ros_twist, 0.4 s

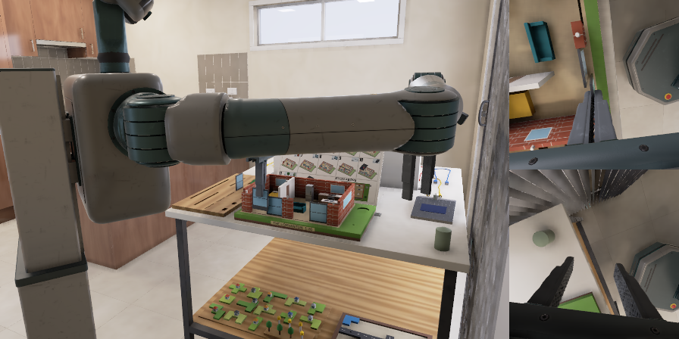R 704 -280 179, 0 0 -100, -100 -7 0, 66. L 511 176 88, -3 3 -100, -83 -55 1, 3. Base. Camera -97 -874 478, 47 85 -25, 87 -49 -2

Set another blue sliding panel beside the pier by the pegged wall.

right_twist: {linear: {x: 0.001, y: -0.001, z: -0.001}, angular: {x: 0.00, y: 0.00, z: 0.00}}
right_gripper: {position: 0.066}
left_twist: {linear: {x: 0.001, y: 0.005, z: -0.027}, angular: {x: 0.07, y: 0.04, z: 0.00}}
left_gripper: {position: 0.000}
cmd_vel: {linear: {x: 0.000, y: 0.000}, angular: {z: 0.000}}
